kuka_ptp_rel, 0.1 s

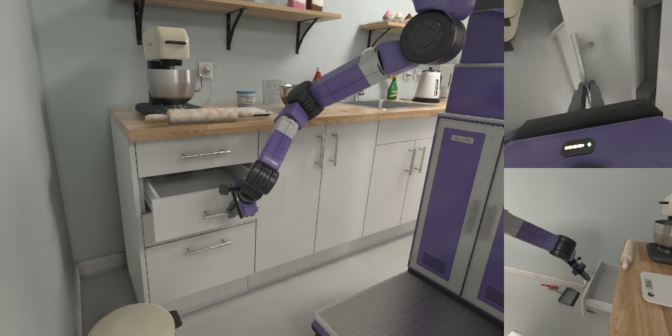R joints 75 66 -125 96 -156 92 45, 680 -360 649, 0 -71 -70, 0 -70 71, 12. Torso joints 369. Camera 1090 494 1107, -47 -83 -30, -87 49 2

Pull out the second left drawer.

PTP_REL {A1 -2.28, A2 0.07, A3 -0.65, A4 1.34, A5 1.32, A6 1.89, A7 2.90}
GRIP(0.0)
